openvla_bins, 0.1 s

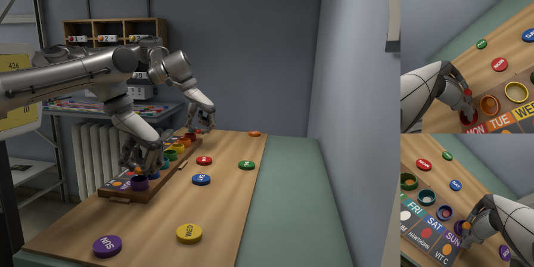R -145 89 689, -24 92 31, 96 28 -8, 7, tips 17 35 122, 18 69 124, 7 47 74, -11 45 65. L -8 -6 1003, -17 93 33, -96 -23 14, 7, tips 17 -35 122, 18 -69 124, 7 -48 74, -11 -45 66. Base. Camera 1208, 0 -96 -28

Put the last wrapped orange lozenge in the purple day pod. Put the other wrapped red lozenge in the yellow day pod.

128 128 128 128 128 128 0 128 128 128 128 128 128 128 128 128 128 128 128 116 132 114 127 135 135 0 128 128 128 128 128 128 128 128 128 128 128 128 128 128 128
